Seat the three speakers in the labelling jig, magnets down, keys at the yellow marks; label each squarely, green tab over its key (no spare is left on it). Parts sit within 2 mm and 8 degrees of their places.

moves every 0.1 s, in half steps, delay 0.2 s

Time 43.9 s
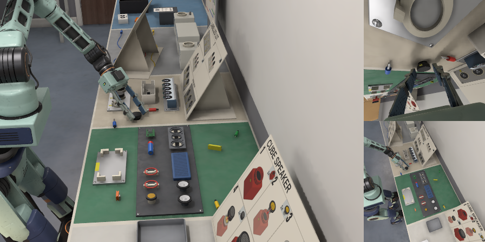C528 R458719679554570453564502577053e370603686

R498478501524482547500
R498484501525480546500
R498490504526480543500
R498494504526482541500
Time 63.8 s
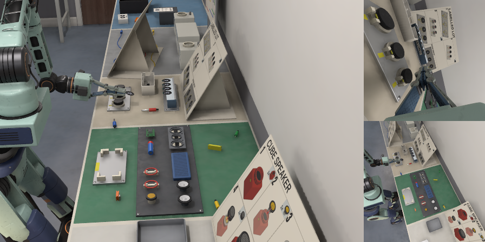C528 R437711704598517506517401501000e359613689

R473520501
R486524501
R493520500
R497514500
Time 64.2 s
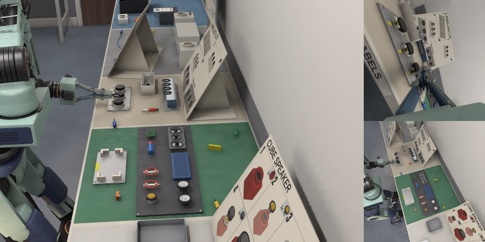C528 R428715704599514505514401501000e355619689

R497510500
hold
hold
hold
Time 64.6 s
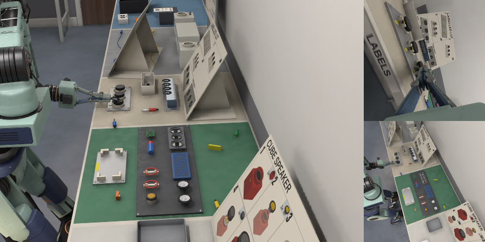C528 R427718704599514505514401501000e355621690

hold
hold
R500500500500500500510
R500500500500500500507
hold
